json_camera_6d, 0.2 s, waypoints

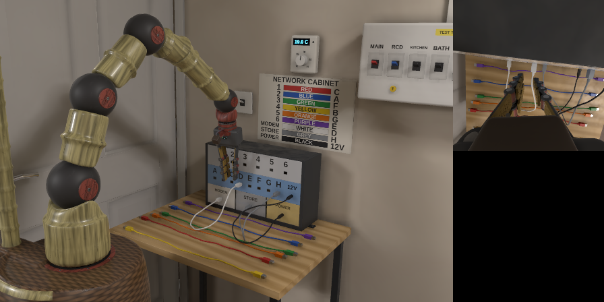R 15 83 1681, 6 92 40, 89 12 -43, 23. Camera 678, 1 -97 -25
{"arm": {"position": [0.015, 0.083, 1.681], "rotation": [0.443, -0.382, 0.811, 0.894, 0.123, -0.430], "gripper": 0.023}}

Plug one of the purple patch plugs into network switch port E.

{"arm": {"position": [-0.010, 0.076, 1.676], "rotation": [0.298, -0.386, 0.873, 0.953, 0.072, -0.293], "gripper": 0.023}}
